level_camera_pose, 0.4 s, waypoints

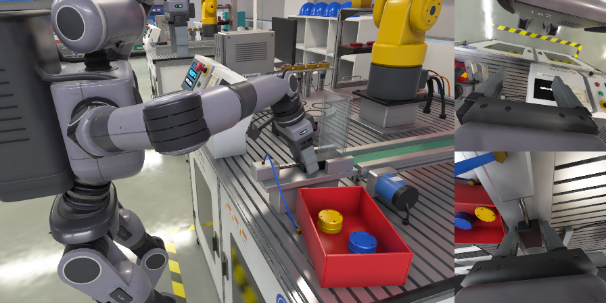R 178 357 698, 36 93 10, -30 1 95, 50. L -132 114 904, 0 100 0, -29 0 96, 94. Camera 468, -1 42 91, 100 3 0
R544589425536593510470501595050 L467528476500600500471500596094

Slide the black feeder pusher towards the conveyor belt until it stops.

R535589422536593511470500595050
